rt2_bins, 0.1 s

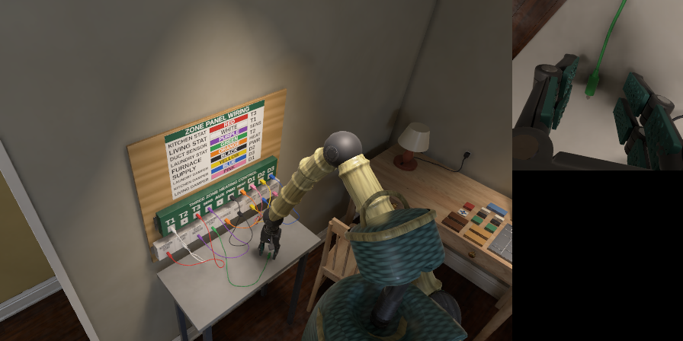R 666 2 57, 3 0 -100, 60 80 2, 50. Camera -235 454 1332, 72 -29 -63, -34 -94 5

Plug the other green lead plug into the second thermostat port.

0 128 128 128 126 128 128 210
